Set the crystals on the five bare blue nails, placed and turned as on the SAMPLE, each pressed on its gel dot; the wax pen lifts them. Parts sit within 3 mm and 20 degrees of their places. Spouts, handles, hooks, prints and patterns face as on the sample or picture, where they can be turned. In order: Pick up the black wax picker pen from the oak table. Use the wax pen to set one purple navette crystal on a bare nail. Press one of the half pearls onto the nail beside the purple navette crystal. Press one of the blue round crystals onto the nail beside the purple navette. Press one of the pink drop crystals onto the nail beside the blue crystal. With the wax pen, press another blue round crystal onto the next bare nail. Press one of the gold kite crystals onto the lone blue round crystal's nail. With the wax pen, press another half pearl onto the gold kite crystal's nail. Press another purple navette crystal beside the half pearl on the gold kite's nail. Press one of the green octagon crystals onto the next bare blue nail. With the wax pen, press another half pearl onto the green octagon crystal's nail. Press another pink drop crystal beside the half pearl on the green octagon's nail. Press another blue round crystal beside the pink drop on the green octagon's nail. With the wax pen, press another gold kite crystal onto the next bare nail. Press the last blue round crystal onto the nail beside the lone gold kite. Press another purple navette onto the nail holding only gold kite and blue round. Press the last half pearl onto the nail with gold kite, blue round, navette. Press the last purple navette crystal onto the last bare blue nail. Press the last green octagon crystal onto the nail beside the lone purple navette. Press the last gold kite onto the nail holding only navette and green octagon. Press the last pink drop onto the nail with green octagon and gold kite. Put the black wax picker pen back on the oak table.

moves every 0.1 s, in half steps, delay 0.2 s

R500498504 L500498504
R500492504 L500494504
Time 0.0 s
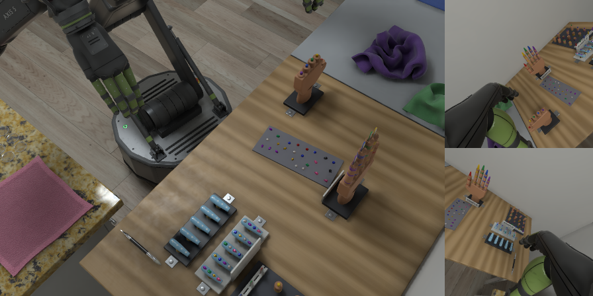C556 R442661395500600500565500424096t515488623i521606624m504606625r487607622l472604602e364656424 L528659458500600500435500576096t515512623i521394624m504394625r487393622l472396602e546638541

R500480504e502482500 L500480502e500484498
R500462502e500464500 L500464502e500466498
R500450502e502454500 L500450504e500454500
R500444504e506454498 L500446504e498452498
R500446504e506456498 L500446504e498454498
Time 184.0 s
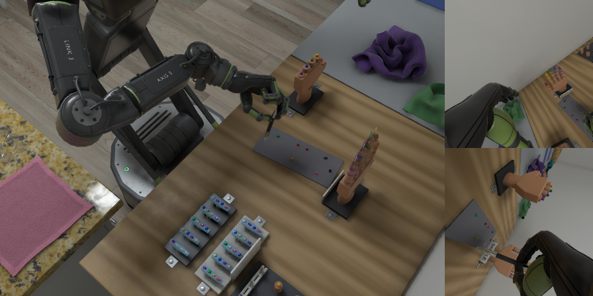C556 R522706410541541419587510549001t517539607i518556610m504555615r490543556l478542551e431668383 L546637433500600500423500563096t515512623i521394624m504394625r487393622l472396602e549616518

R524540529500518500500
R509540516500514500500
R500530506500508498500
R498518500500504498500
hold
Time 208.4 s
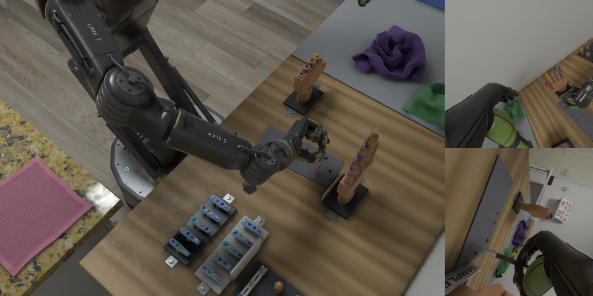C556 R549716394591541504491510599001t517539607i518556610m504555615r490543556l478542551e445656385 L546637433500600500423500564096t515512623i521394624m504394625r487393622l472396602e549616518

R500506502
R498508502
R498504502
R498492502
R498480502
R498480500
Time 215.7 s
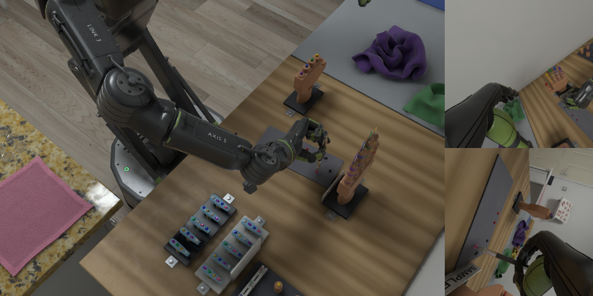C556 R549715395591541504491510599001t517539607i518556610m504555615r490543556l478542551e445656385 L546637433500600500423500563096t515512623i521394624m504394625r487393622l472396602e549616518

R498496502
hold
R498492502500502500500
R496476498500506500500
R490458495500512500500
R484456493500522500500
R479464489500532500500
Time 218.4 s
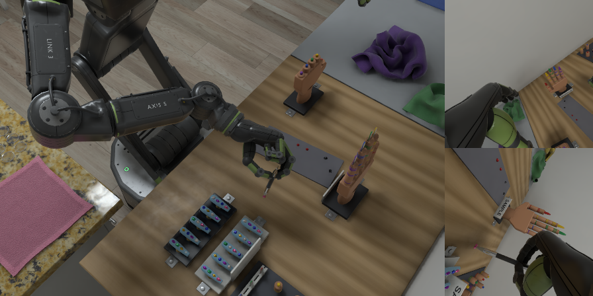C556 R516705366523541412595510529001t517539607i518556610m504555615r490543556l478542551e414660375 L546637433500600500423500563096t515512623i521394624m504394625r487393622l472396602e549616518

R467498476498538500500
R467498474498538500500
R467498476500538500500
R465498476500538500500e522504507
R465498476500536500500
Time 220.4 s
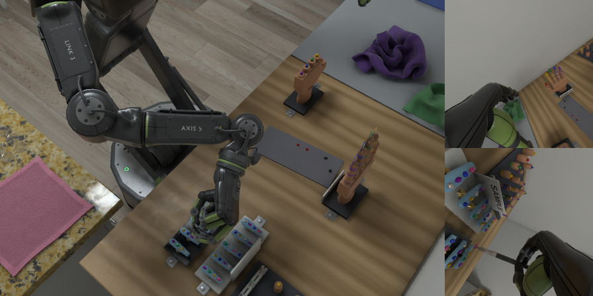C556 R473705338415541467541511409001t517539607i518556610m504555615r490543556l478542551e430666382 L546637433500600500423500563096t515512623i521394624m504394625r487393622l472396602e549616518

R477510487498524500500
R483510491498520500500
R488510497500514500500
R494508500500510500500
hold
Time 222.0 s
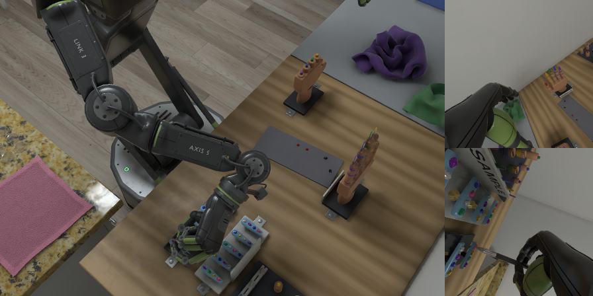C556 R467711334409541491514510402001t517539607i518556610m504555615r490543556l478542551e436668385 L546637433500600500423500563096t515512623i521394624m504394625r487393622l472396602e549616518

R498490502
R498476502
R498458500
R500450502e499466482
R502456504e505450480
R500468502e509444481
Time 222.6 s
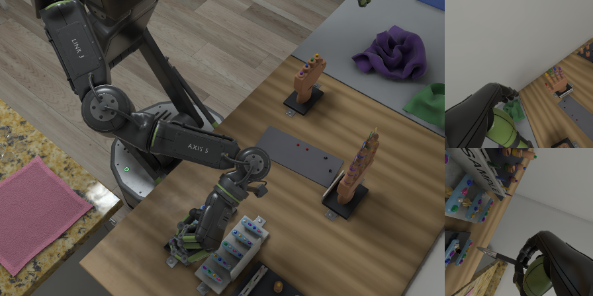C556 R467705334409541491515510402001t517539607i518556610m504555615r490543556l478542551e435664383 L546637433500600500423500564096t515512623i521394624m504394625r487393622l472396602e549616518

R498484502500502500500e509460489
Re506486498
hold
R498496502
Rm500508503
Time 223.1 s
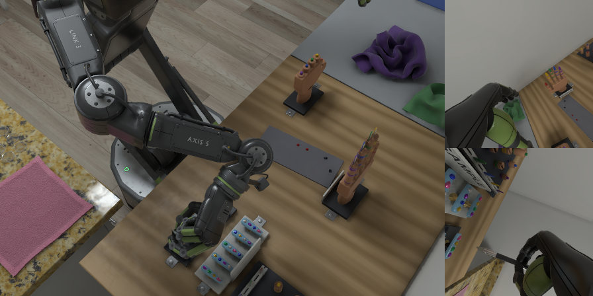C556 R467700334409541491514510401001t517539607i518556610m504555615r490543556l478542551e436656380 L546637433500600500423500563096t515512623i521394624m504394625r487393622l472396602e549616518

Rm500508500
Rm500509501
Rm500514505
Rm500514505
Rm500514504
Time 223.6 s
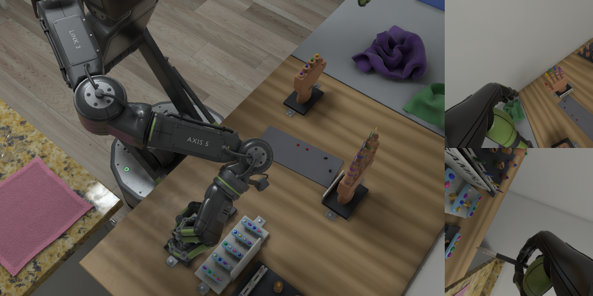C556 R467700334409541492514510401006t517539607i518556610m504564616r490543556l478542551e435656380 L546637433500600500423500564096t515512623i521394624m504394625r487393622l472396602e549616518

Rm500515503
Rm500515502
Rm500515501
Rm499516500
hold
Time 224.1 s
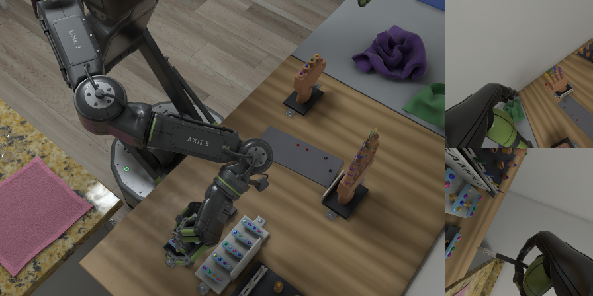C556 R467700334409541492514510401018t517539607i518556610m504589623r490543556l478542551e435656380 L546637433500600500423500564096t515512623i521394624m504394625r487393622l472396602e549616518

hold
R490496507496502492500e492490492
R480494509489504487500e477472483
R469492512483508479500e467456476
R461494516481510473500e459452474
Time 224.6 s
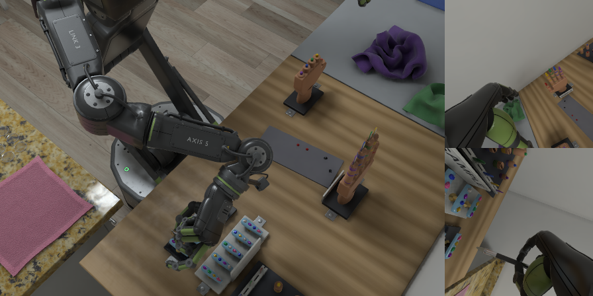C556 R466700334411544491513507401025t517539607i518556610m503603623r490543556l478542551e433653378 L546637433500600500423500564096t515512623i521394624m504394625r487393622l472396602e549616518

R457494518478510471500e457456476
R455494520478512471500e455462480
R457494520480512471500e455470484
R457494518482512471500e449472487
R457496518482512471500e451484491
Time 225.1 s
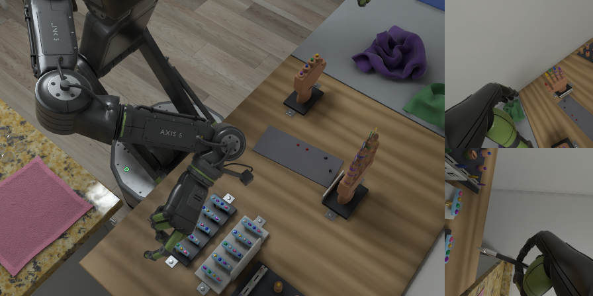C556 R455700338423563489504487401025t517539607i518556610m503603623r490543556l478542551e419642371 L546637433500600500423500563096t515512623i521394624m504394625r487393622l472396602e549616518

R459500520480512471500e448488493
R461506518480510469500e456490496
R461512518482510469500e456494498
R465518516484512469500e460502500
R469528516484512471500e458510500
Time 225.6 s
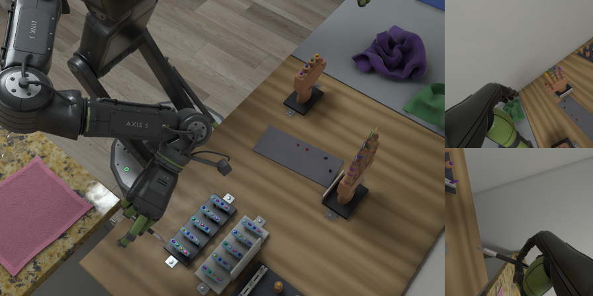C556 R445701343442580483488471405025t517539607i518556610m503603623r490543556l478542551e405638370 L546637433500600500423500564096t515512623i521394624m504394625r487393622l472396602e549615518

R473530512484510469500
R479532511484510469500
R482536509484510469500
R486538509486510469500
R488538507486510467500
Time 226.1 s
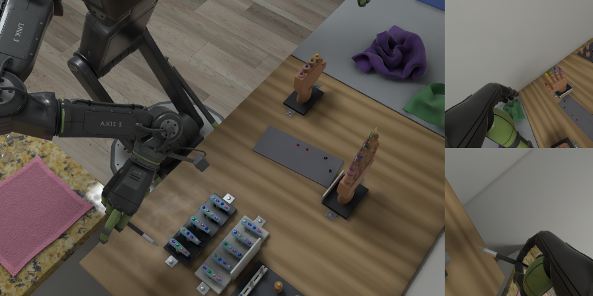C556 R438711345465590475469464412025t517539607i518556610m503603623r490543556l478542551e394642370 L546637433500600500423500563096t515512623i521394624m504394625r487393622l472396602e549616518

R490538507486510467500
R492540506488512467500
R492540504488512467500
R494540504488510467500
R494540504488510467500
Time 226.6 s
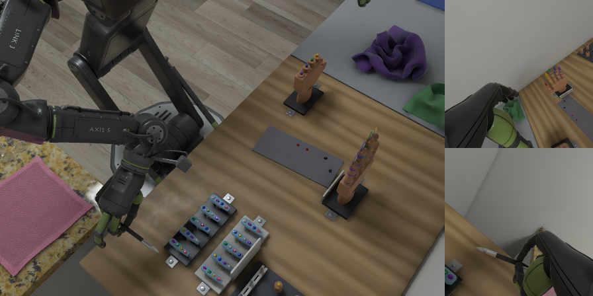C556 R437721346489594467451466420025t517539607i518556610m503603623r490543556l478542551e390647372 L546637433500600500423500564096t515512623i521394624m504394625r487393622l472396602e549616518

R496546504490508470500
R496550504493506476500
R498548504495504486500
R500540504
R500522502
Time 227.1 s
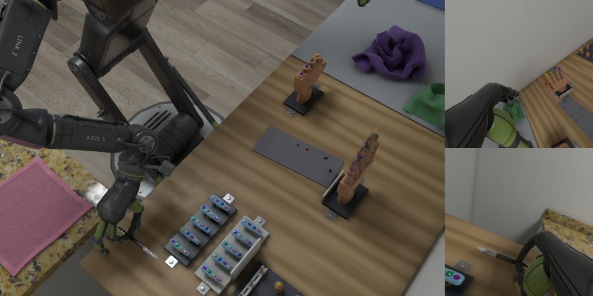C556 R436735346513590458435475428025t517539607i518556610m503603623r490543556l478542551e388655374 L546637433500600500423500564096t515512623i521394624m504394625r487393622l472396602e549616518

hold
hold
hold
R498498502
R498504502e498510504
R500506502e498512504
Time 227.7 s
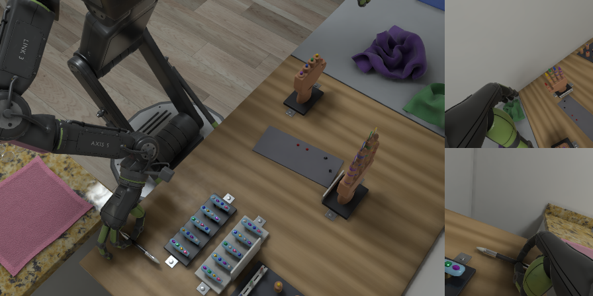C556 R436740346513590457435476428025t517539607i518556610m503603623r490543556l478542551e389656374 L546637433500600500423500563096t515512623i521394624m504394625r487393622l472396602e549616518

R500506502e498512504
R500504502e498510504
R500496502m500511496e502500500
R500496502
Rm500510496
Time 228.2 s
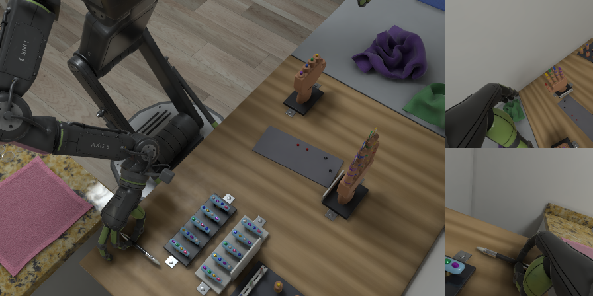C556 R436741346513589457435475428025t517539607i518556610m503603623r490543556l478542551e389659375 L546637433500600500423500563096t515512623i521394624m504394625r487393622l472396602e549616518

Rm500505498
Rm500501499
hold
Rt502514490i504482487
Rt501506497i502492496
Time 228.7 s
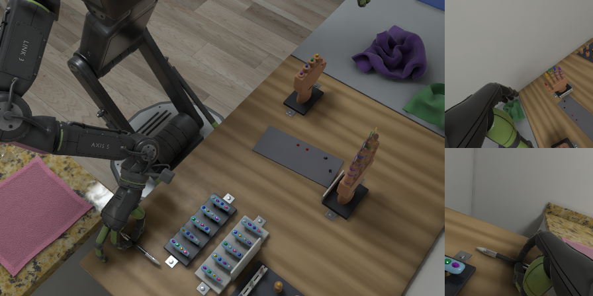C556 R436741346513590458435476428031t517539607i518556610m503615618r490543556l478542551e389658375 L546637433500600500423500564096t515512623i521394624m504394625r487393622l472396602e549616518

Rt500499500i500501500m500501500
Rt500497499i499503499
Rt501494499i499505499
Rt500486500i498513498m501454494r500499504l500500502
Rt499484500i498514498m502436478l501498505
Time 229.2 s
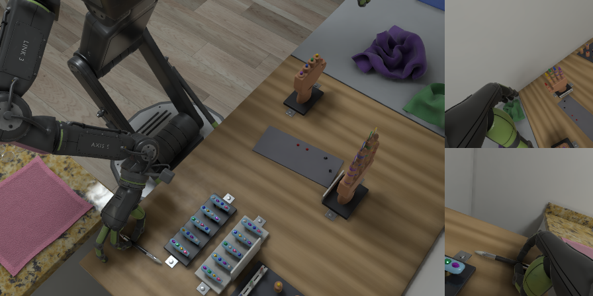C556 R436741346513590458435476428036t517536606i518559610m503616618r490543556l478542551e389658375 L546637433500600500423500563096t515512623i521394624m504394625r487393622l472396602e549616518

Rt498489501m502445471r500497504l500499503
Rt499492501i500504499m502474471r500499505l501498505
Rt501495500m501489479r500499505
Rm501494489r500501503
Rt500497499m500498495r500500502l500500502
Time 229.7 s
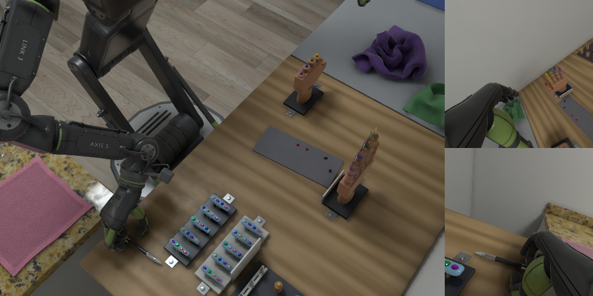C556 R436741346513590458435476428022t517523607i517572608m505548587r490540563l479540557e389658375 L546637433500600500423500563096t515512623i521394624m504394625r487393622l472396602e549616518

Rt497498499m500499498
Rm500500495
R500498504t498499500m500499498
R500488504t498500500m500500497
R498476504t499500501
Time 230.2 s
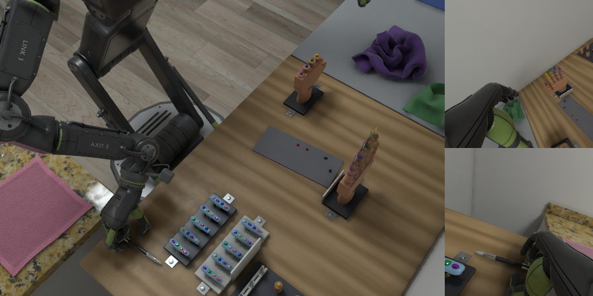C556 R436741346514590458435476428023t517520606i517572608m506544576r490540566l479539560e389658375 L546637433500600500423500563096t515512623i521394624m504394625r487393622l472396602e549616518

R500458502t500501501
R502442502t501502500
R500424500
R500414502t501501500
R500410502e476458497
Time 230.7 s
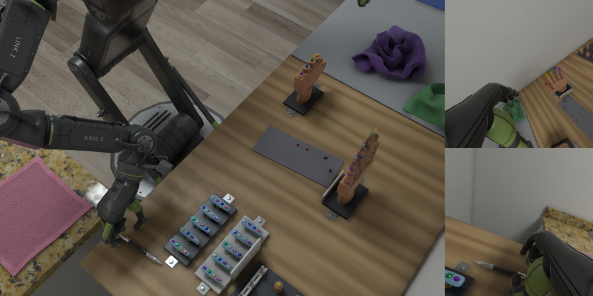C556 R436729346513590458435476428021t516522606i517572608m506544575r490540566l479539560e384653374 L546637433500600500423500564096t515512623i521394624m504394625r487393622l472396602e549616518

R500414502
R500432502
R500454502
R500474500
hold
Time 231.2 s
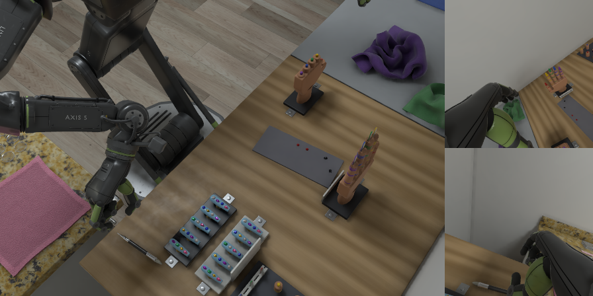C556 R436710346513590458435476428021t517522606i517572608m506544575r490540566l479539560e378644375 L546637433500600500423500563096t515512623i521394624m504394625r487393622l472396602e549616518

hold
hold
hold
hold
hold
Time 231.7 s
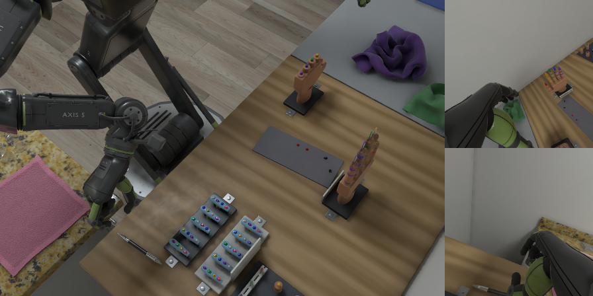C556 R436709346513590458435476428021t517522606i517572608m506544575r490540566l479539560e377644375 L546637433500600500423500564096t515512623i521394624m504394625r487393622l472396602e549616518

hold
hold
hold
hold
hold
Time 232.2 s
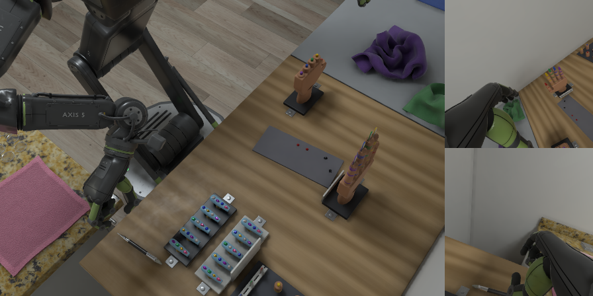C556 R436709346513590458435476428021t517522606i517572608m506544575r490540566l479539560e377644375 L546637433500600500423500564096t515512623i521394624m504394625r487393622l472396602e549616518

done
